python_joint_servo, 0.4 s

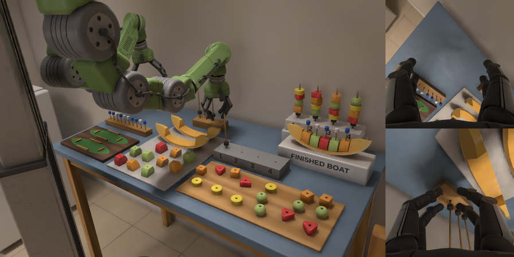R joints -34 26 30 48 150 117 7, 536 163 80, 4 22 -97, -98 18 0, 26, tips 18 -21 146, 18 22 146, -18 21 146, -18 -21 146. L joints 45 -28 80 74 118 151 -125, 362 479 175, 15 14 -98, 94 -31 10, 126, tips 18 74 147, 18 -74 147, -18 -74 147, -18 74 147. Torso joints 711. Base. Camera 37 -910 583, 31 85 -43, 92 -38 -8
right.servo_j([-0.601, 0.455, 0.529, 0.846, 2.614, 2.049, 0.122])
right.gripper.move(0.026)
right.move_thumb(0.018, -0.021, 0.146)
right.move_index(0.018, 0.022, 0.146)
right.move_middle(-0.018, 0.021, 0.146)
right.move_ring(-0.018, -0.021, 0.146)
left.servo_j([0.788, -0.486, 1.392, 1.289, 2.060, 2.630, -2.185])
left.gripper.move(0.126)
left.move_thumb(0.018, 0.074, 0.147)
left.move_index(0.018, -0.074, 0.147)
left.move_middle(-0.018, -0.074, 0.147)
left.move_ring(-0.018, 0.074, 0.147)
torso.move(0.711)
base.move(0.000, 0.000, 0.000)

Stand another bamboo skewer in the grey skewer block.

right.servo_j([-0.635, 0.565, 0.408, 0.765, 2.684, 1.905, 0.217])
right.gripper.move(0.024)
right.move_thumb(0.018, -0.021, 0.147)
right.move_index(0.018, 0.020, 0.146)
right.move_middle(-0.018, 0.021, 0.147)
left.servo_j([0.788, -0.488, 1.393, 1.289, 2.059, 2.630, -2.185])
